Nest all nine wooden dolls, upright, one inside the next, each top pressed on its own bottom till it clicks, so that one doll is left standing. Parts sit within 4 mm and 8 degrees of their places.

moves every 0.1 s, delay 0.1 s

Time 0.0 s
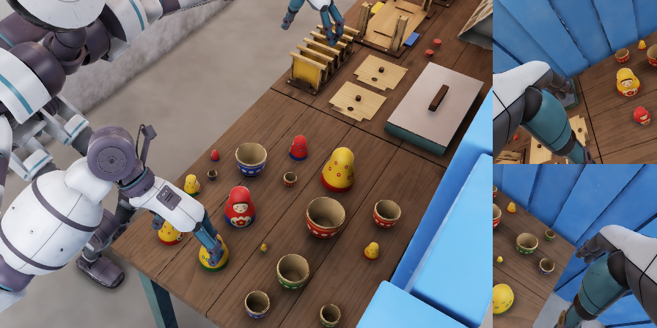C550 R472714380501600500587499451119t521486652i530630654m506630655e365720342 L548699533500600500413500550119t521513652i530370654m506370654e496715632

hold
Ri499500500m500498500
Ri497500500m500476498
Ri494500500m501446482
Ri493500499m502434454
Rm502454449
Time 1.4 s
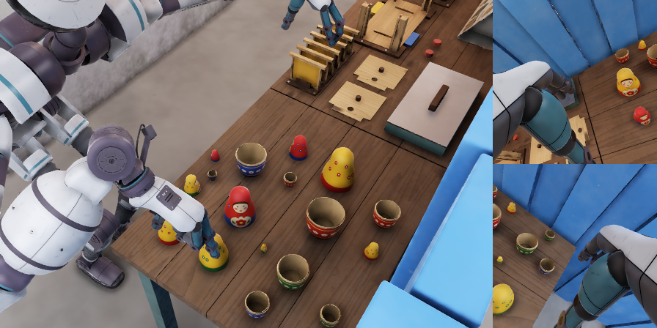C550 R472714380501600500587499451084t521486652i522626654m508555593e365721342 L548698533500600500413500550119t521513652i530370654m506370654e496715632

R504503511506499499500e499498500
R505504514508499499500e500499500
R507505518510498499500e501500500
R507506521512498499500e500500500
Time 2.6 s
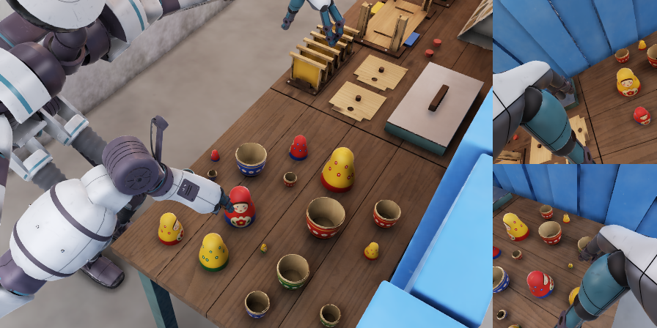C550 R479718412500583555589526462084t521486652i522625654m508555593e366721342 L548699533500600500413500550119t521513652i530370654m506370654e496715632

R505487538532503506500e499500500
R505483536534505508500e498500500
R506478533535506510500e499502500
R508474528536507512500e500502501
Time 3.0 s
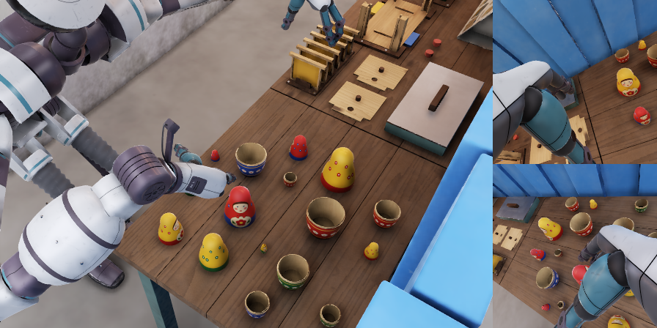C550 R481712429496552585584548474084t521486652i522625654m508555593e367721343 L548699533500600500413500550119t521513652i530370654m506370654e496715632

R511472523538508514500e500502501
R514469517539509516500e499501500
R517469510540510519500e499502500
R521469502540511521500e499502500
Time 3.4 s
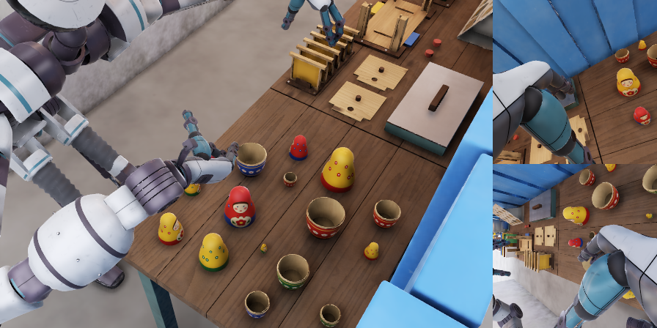C550 R485698440501503600570571498084t521486652i522625654m508555593e367721343 L548699533500600500413500550119t521513652i530370654m506370654e496715632

R525471494541512524500e498502500
R530476486542512526500e499502500
R534482478542512527500e501503501
R537489471542512529500e501504501
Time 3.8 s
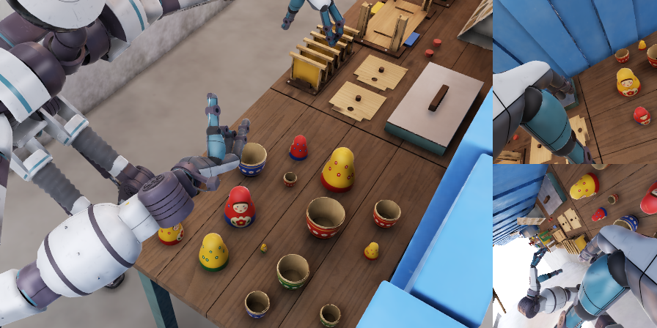C550 R496684438524452585546582534084t521486652i522625654m508555593e368721343 L548698533500600500413500550119t521513652i530370654m506370654e496715632

R539496465543513530500e499501500
R539494464543513530500e503498500
R536483469542513527500e509494500
R532472476540512523500e514490499
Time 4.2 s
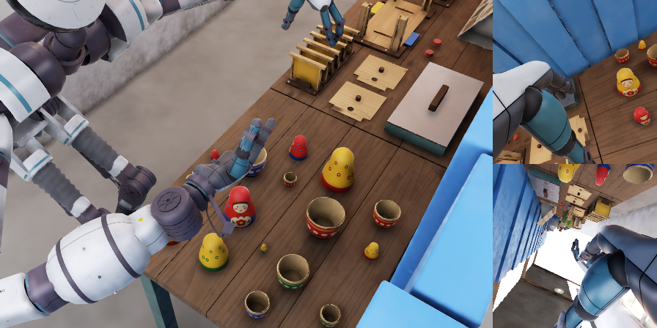C550 R514679423560431541523564573084t521486652i522625654m508555593e369722343 L548699533500600500413500550119t521513652i530370654m506370654e496715632

R528472481538511522500e516488499
R524479484537510523500
R520486486536509523500
R517494489535509523500
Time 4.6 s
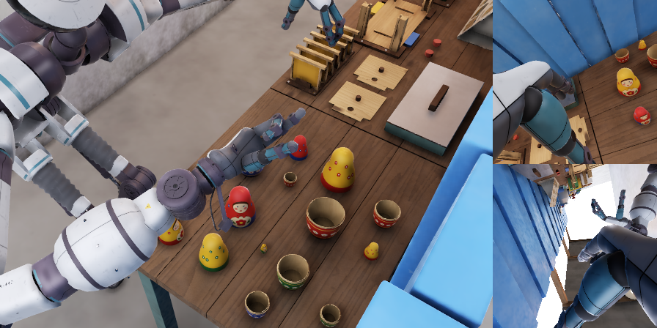C550 R527669412584446495521524595084t521486652i522625654m508555593e375717343 L548699534500600500413500550119t521513652i530370654m506370654e496715632

R514501492534509524500
R510507497533508525500
R507512503533507525500
R508516510534506526500e522484503
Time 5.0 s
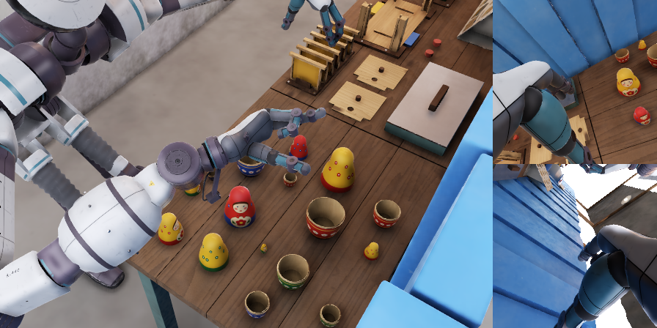C550 R533671408594487467531486594084t521486652i522625654m508555593e382711343 L548699533500600500413500550119t521513652i530370654m506370654e496715632

R513521517536504527500e528485505
R515527522537502527500e531489508
R513532524537502527500e528495508
R508531525535503526500e525496508
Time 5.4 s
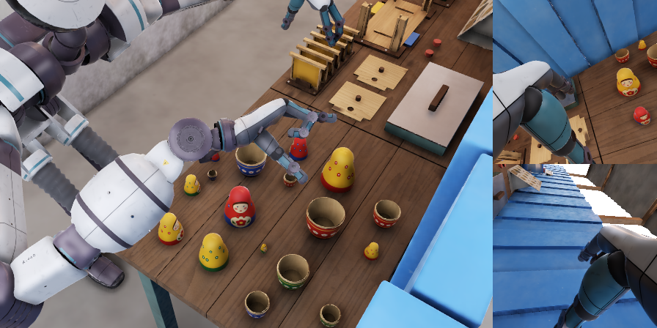C550 R538682414586540469548457577084t521486652i522625654m508555593e393707345 L548699534500600500413500550119t521513652i530370654m506370654e496715632

R504529527532503526500e523497508
R500527525529504526500e520496507
R495525516524506526500
R489523500516509524500
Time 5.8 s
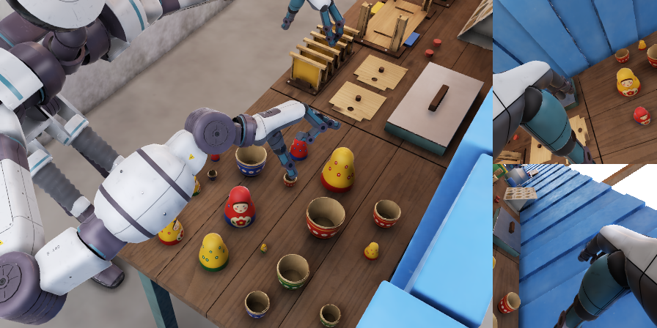C550 R539696426563578493569449551084t521486652i522625654m508555593e402705349 L548698533500600500413500550119t521513652i530370654m506370654e496714632

R485519486509511521500
R482517480504511518500e498496499
R481514480503510516500e497498499
R482512482502509515500e496497498
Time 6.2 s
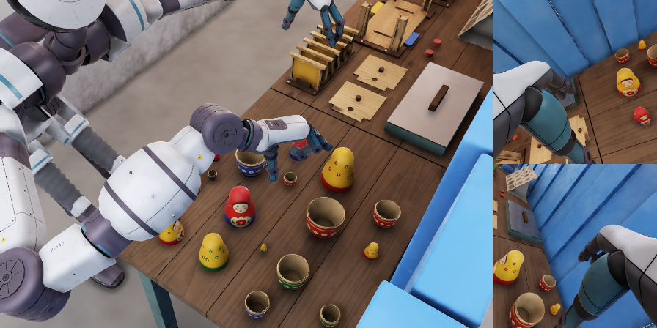C550 R532706422536593500589466532084t521486652i522625654m508555593e403703349 L548698533500600500413500550119t521513652i530370654m506370654e496715632

R483511483501509514500e498496499
R483510486501508513500
R484508487501507511500
R486506489500506510500
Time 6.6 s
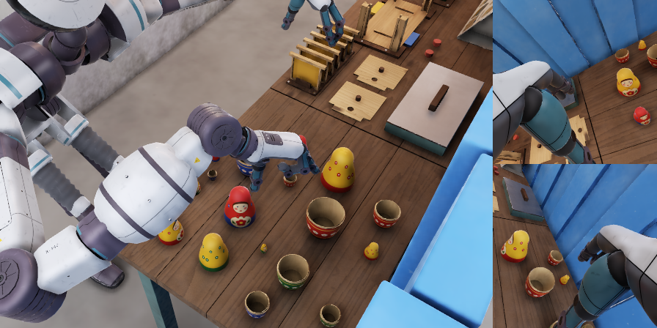C550 R524711416517599500597484519084t521486652i522625654m508555593e402703348 L548699533500600500413500550119t521513652i530370654m506370654e496714632

R488504491500505509500e501498500
R489503493500504507500
R491504494500504506500
R493502495500503504500
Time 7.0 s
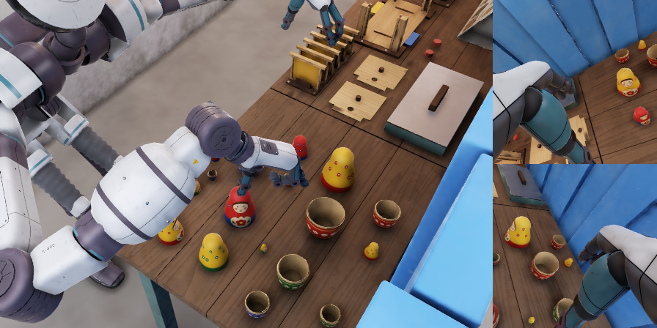C550 R518713411505600500599495511084t521486652i522625654m508555593e401702348 L548699534500600500413500550119t521513652i530370654m506370654e496715632

R496501498500502503500
R498500499
hold
hold
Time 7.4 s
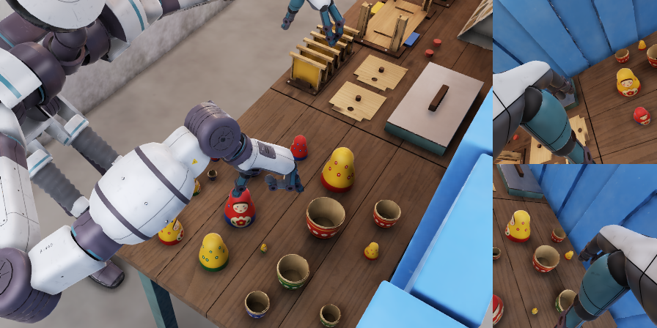C550 R516714410500600500600500508084t521486652i522625654m508555593e400701348 L548698533500600500413500550119t521513652i530370654m506370654e496715632

hold
R500504500t500502501i500497501
R500508500t500506501i500493500
R500513500t500509501i500491500
R500517500t500511501i500491499
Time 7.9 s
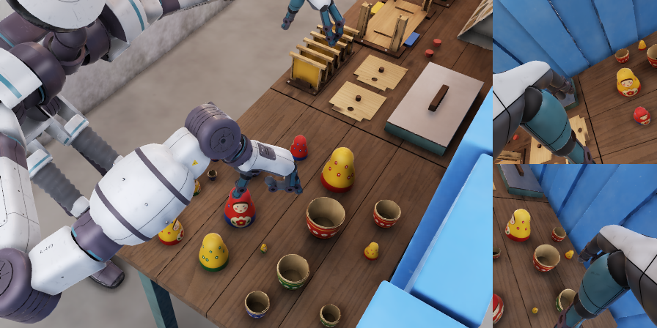C550 R516715410500600500600500508080t522488652i522621655m508555593e400702347 L548698534500600500413500550119t521513652i530370654m506370654e496715632

R500520500t500511501i500491500
R500520500i500490500
R500519500t500504498i500489500
R500519500t500506499i500489500
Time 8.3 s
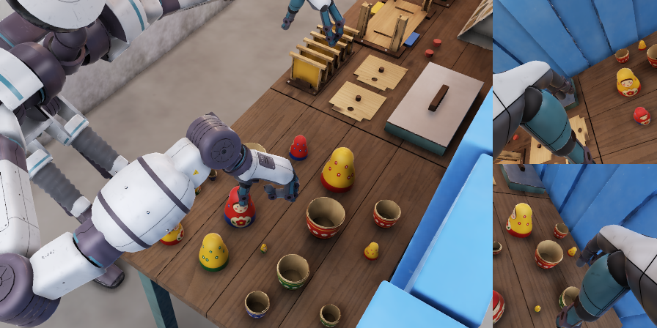C550 R516723410500600500600500508059t522502654i522608655m508555593e399706347 L548699533500600500413500550119t521513652i530370654m506370654e496715632

R500520500t500509500i500490500
R500520500t500510500i500490500
R500520500t499511500i500490500
R500520500t500511500i501489500
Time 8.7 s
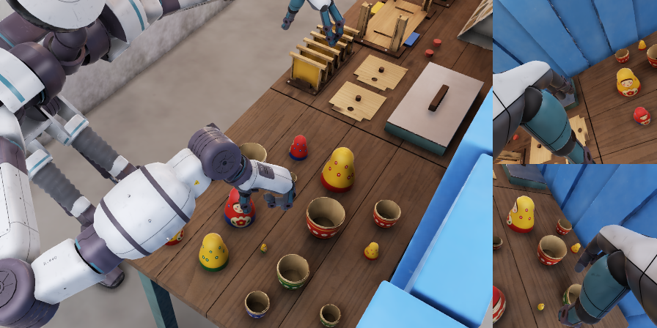C550 R516731410500600500600500508044t522511653i522595655m508555593e397710347 L548698533500600500413500550119t521513652i530370654m506370654e496715632

R500520500t500511500i500495500e494507499
R499520500t500510500i500495500
R499520499t500510500
R500520500501500499500t500502499i500495499
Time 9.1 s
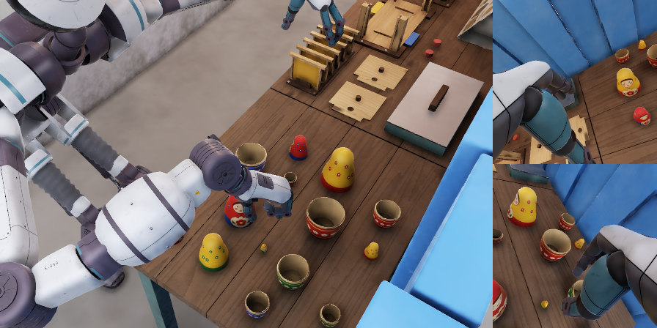C550 R516739410500600500600500508026t521524653i522586655m508555593e395713347 L548698533500600500413500550119t521513652i530370654m506370654e496714632

R500520500t501513497i502484496m500500497
R500520500t500501500i500501500m500499500
R500519500t500502501i499505501m500500501
R500520500t500505500i500499500m500500501
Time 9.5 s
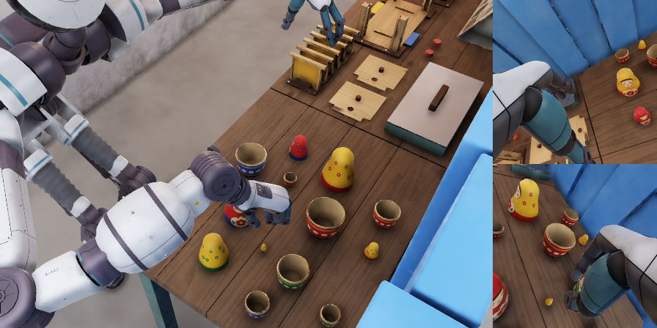C550 R515747410501600501600499508010t522534652i524575653m509554591e393718347 L548699533500600500413500550119t521513652i530370654m506370654e496715632

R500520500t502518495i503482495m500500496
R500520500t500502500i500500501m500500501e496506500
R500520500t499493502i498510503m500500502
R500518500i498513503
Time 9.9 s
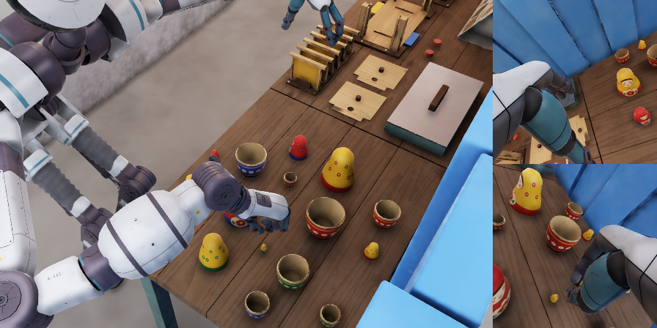C550 R515756410501600501600499508000t523543650i525570652m509554591e392722348 L548699533500600500413500550119t521513652i530370654m506370654e496715632

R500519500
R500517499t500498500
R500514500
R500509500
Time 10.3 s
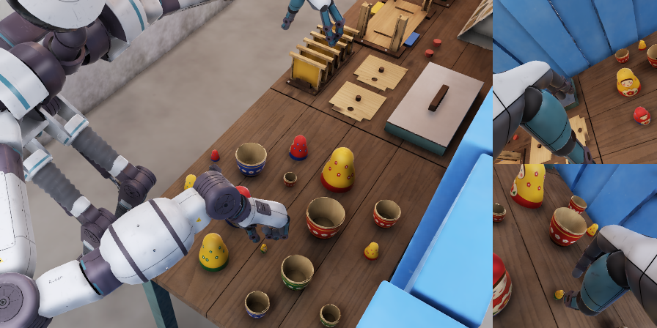C550 R516763410501600501600499508015t521533653i523583655m509554593e391725348 L548699533500600500413500550119t521513652i530370654m506370654e496715632

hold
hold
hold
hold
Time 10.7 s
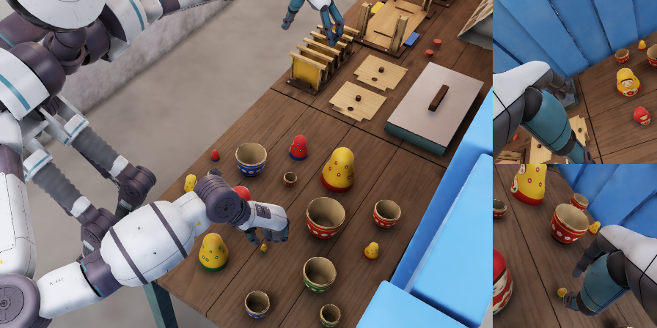C550 R516766410501600501600499508015t521533653i523583655m509554593e391726349 L548699533500600500413500550119t521513652i530370654m506370654e496715632

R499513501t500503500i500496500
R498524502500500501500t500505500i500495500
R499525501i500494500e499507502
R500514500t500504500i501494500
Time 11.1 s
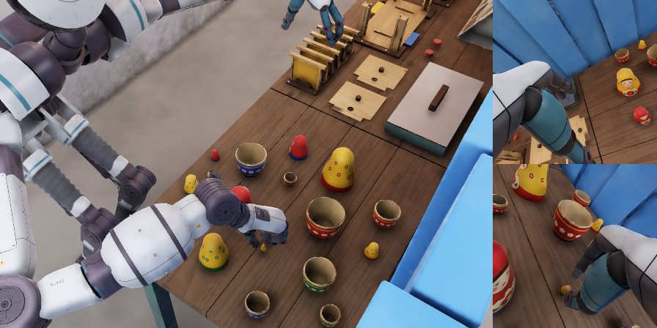C550 R515771411500600501600500508012t521535653i523580655m509554593e390729349 L548699534500600500413500550119t521513652i530370654m506370654e496715632

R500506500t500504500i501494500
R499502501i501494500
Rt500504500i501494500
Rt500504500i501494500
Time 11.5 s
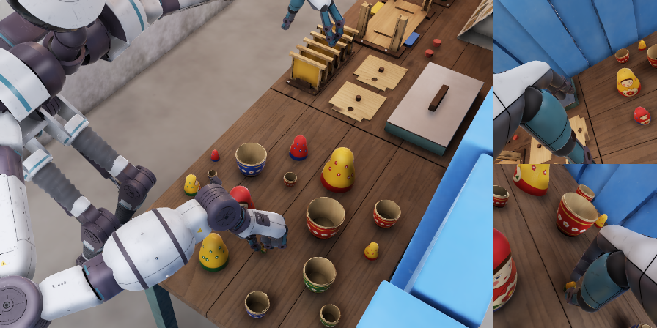C550 R515774411500600501600500508003t521540653i524573655m509554593e390729349 L548698533500600500413500550119t521513652i530370654m506370654e496715632

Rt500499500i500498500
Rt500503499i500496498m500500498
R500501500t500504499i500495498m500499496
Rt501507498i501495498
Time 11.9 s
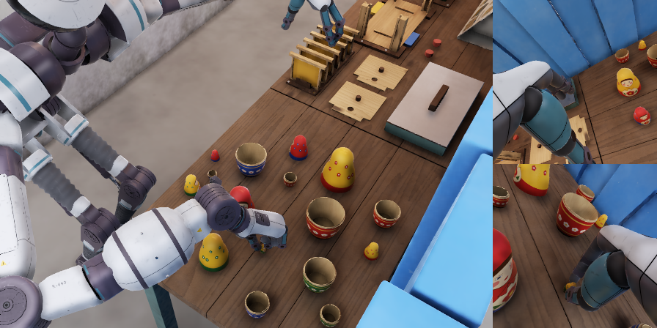C550 R515774411500600501600500508001t521540653i524569655m509554593e390729349 L548699533500600500413500550119t521513652i530370654m506370654e496715632

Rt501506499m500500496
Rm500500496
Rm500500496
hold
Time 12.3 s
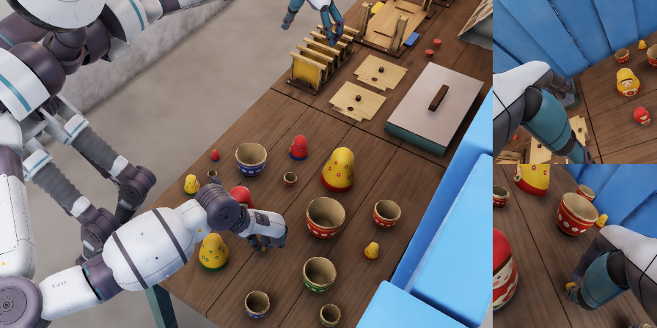C550 R515774411500600501600500508000t521542653i525569655m509554587e390729349 L548699533500600500413500550119t521513652i530370654m506370654e496715632

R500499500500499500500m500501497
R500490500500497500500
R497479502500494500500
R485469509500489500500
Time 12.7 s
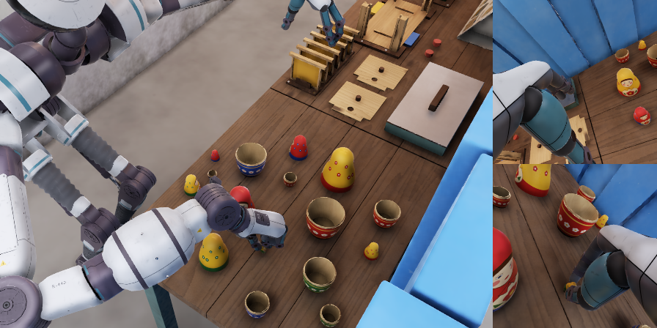C550 R515773411500600501599500510000t521542653i525569655m509555584e390729349 L548699533500600500413500550119t521513652i530370654m506370654e496715632

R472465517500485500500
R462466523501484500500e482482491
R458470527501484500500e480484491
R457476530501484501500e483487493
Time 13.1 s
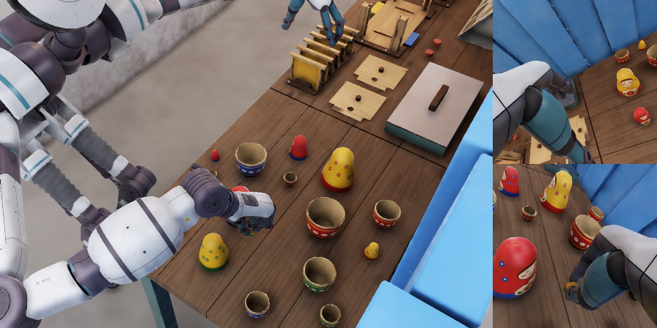C550 R505760417501600501596499528000t521542653i525570655m509555583e385722346 L548699533500600500413500550119t521513652i530370654m506370654e496715632

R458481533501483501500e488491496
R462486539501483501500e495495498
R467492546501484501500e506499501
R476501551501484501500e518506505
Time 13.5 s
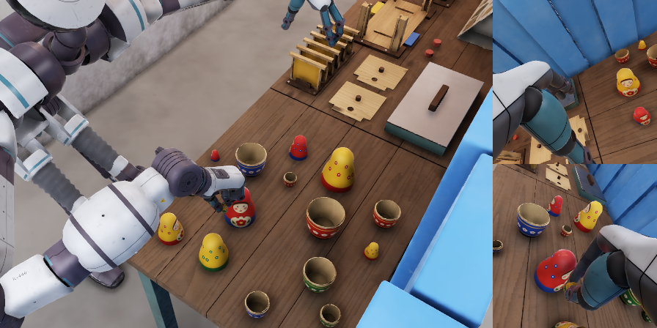C550 R488751430501600501587499550000t521542653i525570655m509555583e379718344 L548698533500600500413500550119t521513652i530370654m506370654e496715632

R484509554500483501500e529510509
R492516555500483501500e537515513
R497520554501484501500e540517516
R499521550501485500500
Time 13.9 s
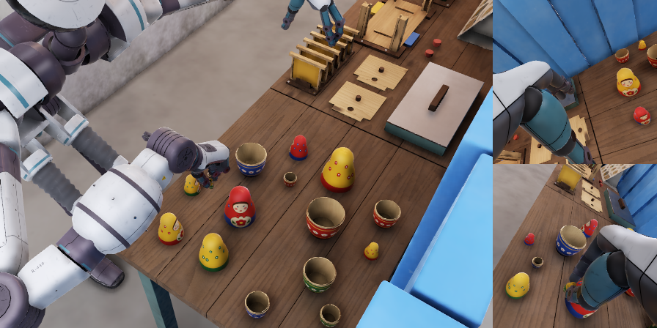C550 R480754452500600500573500569000t521542653i525570655m509555583e390722347 L548698533500600500413500550119t521513652i530370654m506370654e496714632

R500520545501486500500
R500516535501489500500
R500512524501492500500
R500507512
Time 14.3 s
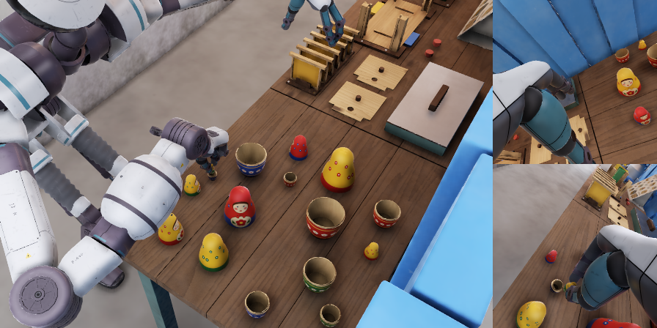C550 R480762470500600501558499581000t521542653i525570655m509555583e404729355 L548699534500600500413500550119t521513652i530370654m506370654e496715631

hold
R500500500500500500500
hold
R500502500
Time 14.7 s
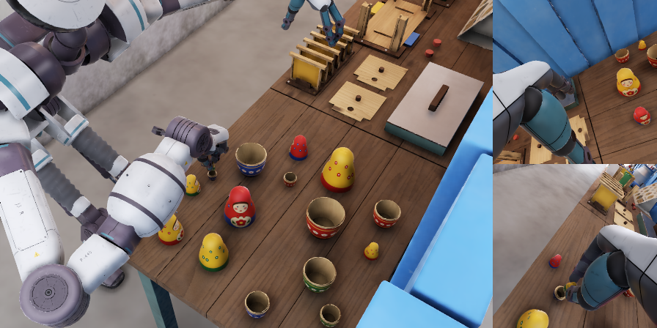C550 R480764473500600501555499583000t521542653i525570655m509555583e407731356 L548698533500600500413500550119t521513652i530370654m506370654e496715632

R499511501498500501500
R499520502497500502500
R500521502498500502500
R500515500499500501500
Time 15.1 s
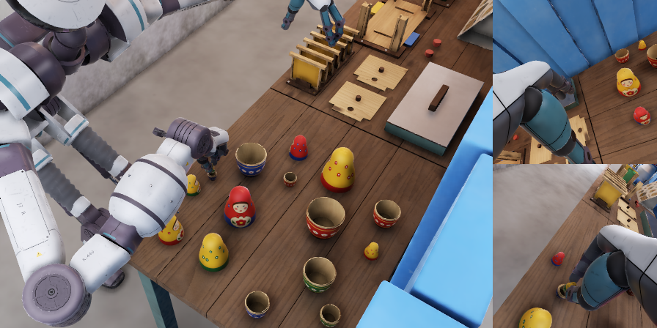C550 R480768474498600499555502583000t521542653i525570655m509555583e407732357 L548698533500600500413500550119t521513652i530370654m506370654e496715632

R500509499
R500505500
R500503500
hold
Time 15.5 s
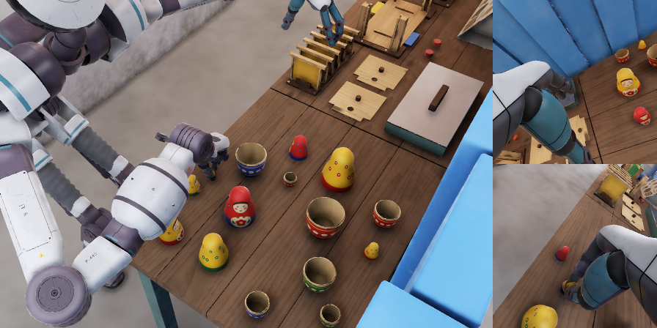C550 R480772474497600498555503583000t521542653i525569655m509555583e407735358 L548698533500600500413500550119t521513652i530370654m506370654e496715632

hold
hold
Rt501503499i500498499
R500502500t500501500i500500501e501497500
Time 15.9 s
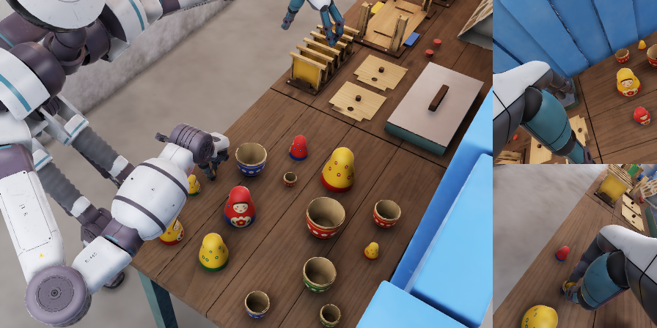C550 R480773474498600498555503583000t521542653i525569655m509555583e407735358 L548698533500600500413500550119t521513652i530370654m506370654e496715632

Rt500499500i500501500
hold
Rt500499500i500502500
R500500500t500499500i500502500
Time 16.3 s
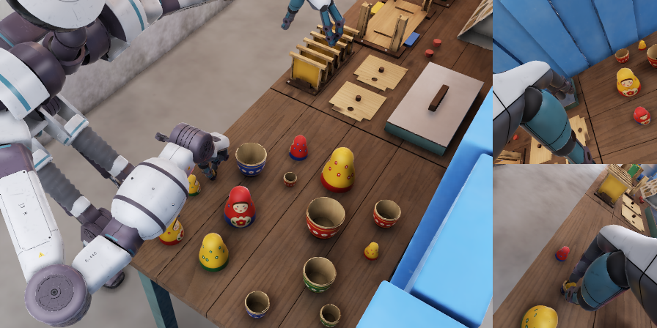C550 R480773474498600498555503583002t521540654i525570655m509555583e407734358 L548698534500600500413500550119t521513652i530370654m506370654e496715632

R500498500t500495500i499507500m500500501
R500496500t500493500i498513500m500500503
R500491501t500491500i498514500m500501504
R500487504t500492500i498510500m500502504
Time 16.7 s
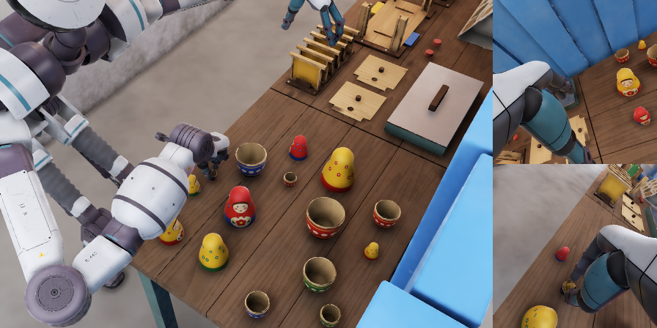C550 R480772474497600498555503583010t521536654i524577655m509555585e407733357 L548699533500600500413500550119t521513652i530370654m506370654e496715632

R501484516501500499500t500496500i499505500m500500503
R502485528m500500503
R502490536501500499500
R502496537501500499500m500500502
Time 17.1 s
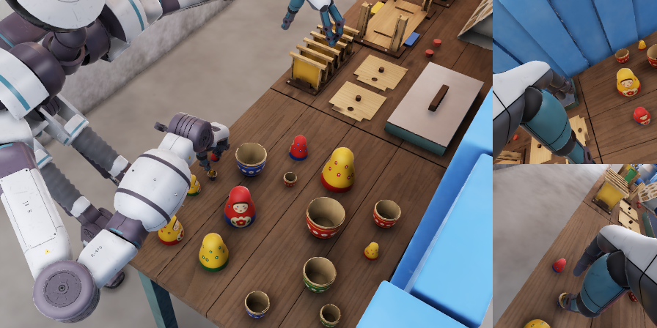C550 R480766480498600499555502583022t521529654i522587655m509555589e413732360 L548698533500600500413500550119t521513652i530370654m506370654e496715632

R501501529m500500502
R501503519501500499500e513503510
R500503509m500499502
R500501503
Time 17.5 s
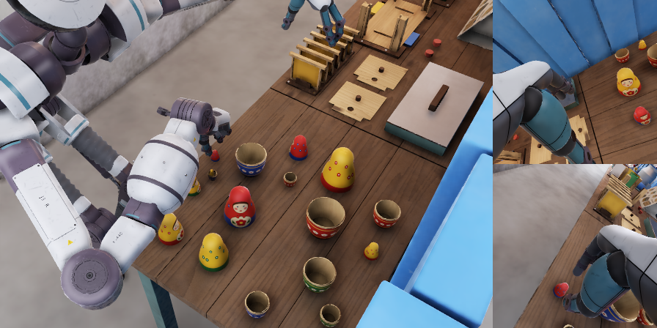C550 R481766492499600500555500583022t521529654i522587655m509555591e423734367 L548699534500600500413500550119t521513652i530370654m506370654e496715632

hold
R500500500
R500502500t500503500i500498500
R500513500t501506500i501494500
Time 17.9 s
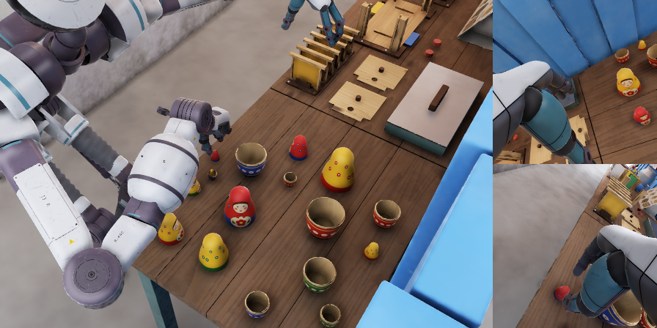C550 R481766493500600501555500583022t521529654i522587655m509554593e423734367 L548699533500600500413500550119t521513652i530370654m506370654e496715632

R500524500t501506500
R500525500t500506500i501494500
R501517500t500505500i501495500
R500510500t499505500i500495500
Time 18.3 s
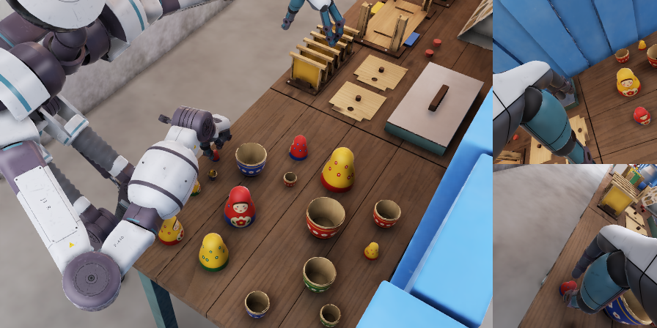C550 R481774493500600501555500583011t522536654i523581655m509554593e421739368 L548699533500600500413500550119t521513652i530370654m506370654e496715632

Rt500505500i500495500
Rt500505500i500495500
Rt500502499i500498499
Rt501505498i501495498m500500498
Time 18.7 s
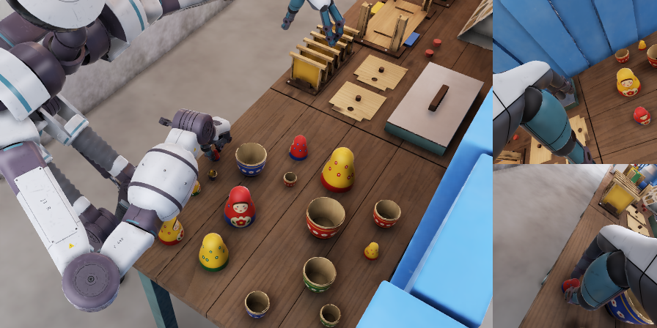C550 R481776493500600501555500583005t521540654i523577656m509554593e420740368 L548698533500600500413500550119t521513652i530370654m506370654e496715632

Rm500499496
Ri501495499
Rt500505499m500500496
Rm500500496
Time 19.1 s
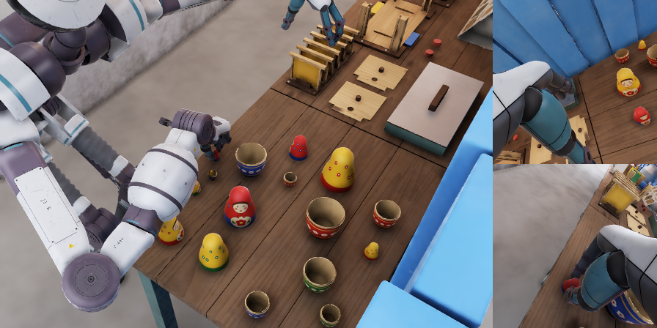C550 R481776493500600501555500583004t521541653i524576655m509554589e420740368 L548699533500600500413500550119t521513652i530370654m506370654e496715632

hold
Rm500500497
hold
R500498500
R500490499
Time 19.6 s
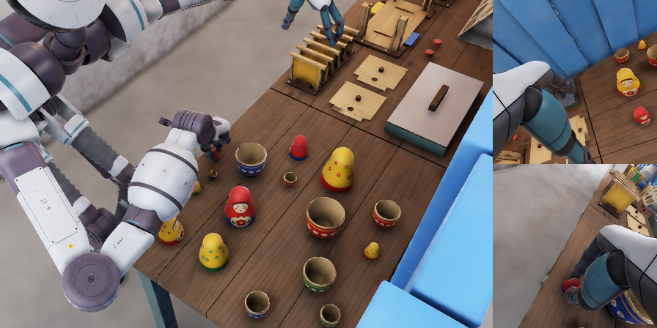C550 R481776493500600501555500583004t521541653i524576655m509554584e420740368 L548699533500600500413500550119t521513652i530370654m506370654e496715632

R500480496t501505499m500501499
R499472482
R497468467501500500500
R496470459e472475473
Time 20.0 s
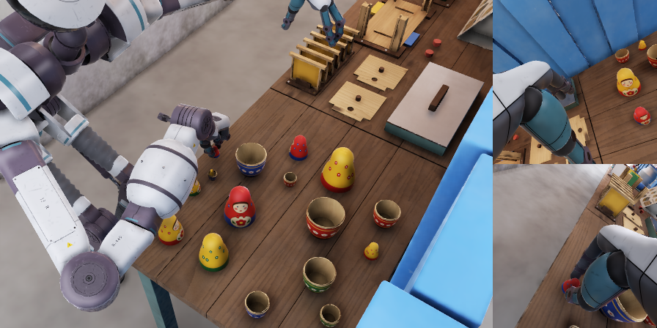C550 R481769490500600501555500583005t521541653i524576655m509555583e420736366 L548699534500600500413500550119t521513652i530370654m506370654e496715632

R496476461e472478476
R497492471e477489484
R499505483
R500509493
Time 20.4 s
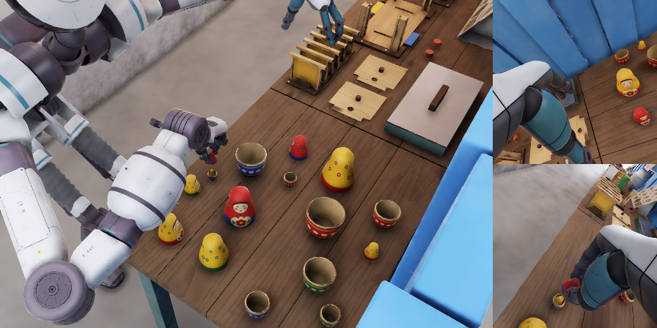C550 R479759475501600502555498583005t521541653i524576655m509555583e408728356 L548698533500600500413500550119t521513652i530370654m506370654e496715632

R501504497500500501500
R500501500
hold
hold
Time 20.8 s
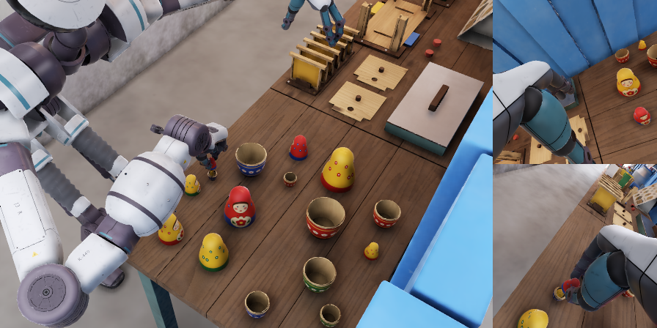C550 R479762473499600502555499583005t521541653i524576655m509555583e406729355 L548699533500600500413500550119t521513652i530370654m506370654e496715632

hold
R499512499501500499500t502508498i501492498m500500499
R499523499501500498500t502510497i501490497m500500497
R499525499501500498500
